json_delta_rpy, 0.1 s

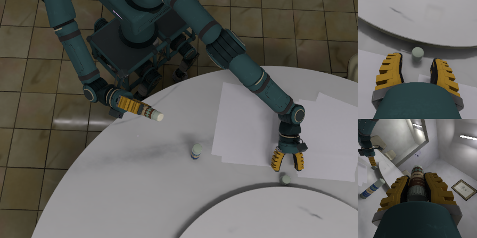R 390 487 252, -27 90 34, 49 -18 85, 25. L 118 927 53, 55 62 -56, 75 -66 0, 56. Camera 595 819 1277, -25 -22 -95, -73 68 3

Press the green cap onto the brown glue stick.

{"right": {"grip": 0.07}, "left": {"position": {"x": 5.7, "y": 6.7, "z": -6.2}, "rotation": {"roll": 0.3, "pitch": -0.2, "yaw": 0.0}, "grip": 0.63}}
